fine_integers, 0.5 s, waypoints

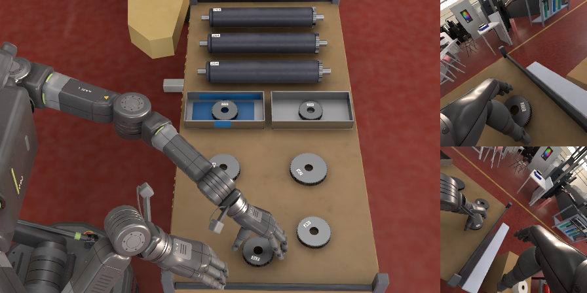R 554 -303 235, 0 0 -100, 100 0 0, 96, tips 15 -12 123, 21 106 124, 4 106 125, -13 107 122, -28 104 102. L 694 -151 26, -1 -21 -98, -99 17 -3, 96, tips 15 12 123, 21 -106 124, 4 -106 125, -13 -107 122, -28 -104 102. Camera 656 -797 1310, -4 60 -80, 100 3 -3
55430,-30302,23539,-22200,-22196,24,9600,1494,-1201,12307,2112,10563,12425,394,10631,12533,-1255,10666,12163,-2815,10435,10224,69402,-15128,2643,19272,-22907,2362,9600,1507,1202,12308,2108,-10567,12423,399,-10620,12530,-1252,-10691,12154,-2811,-10438,10221

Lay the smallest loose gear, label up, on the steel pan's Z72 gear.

55407,-30291,23561,-22210,-22209,20,9600,1492,-1200,12307,2113,10562,12425,393,10631,12533,-1256,10666,12164,-2816,10434,10224,69414,-15154,1467,19280,-22910,2387,9139,1507,402,12408,2108,-9767,12523,408,-9724,12522,-1251,-9891,12154,-2811,-9838,10521
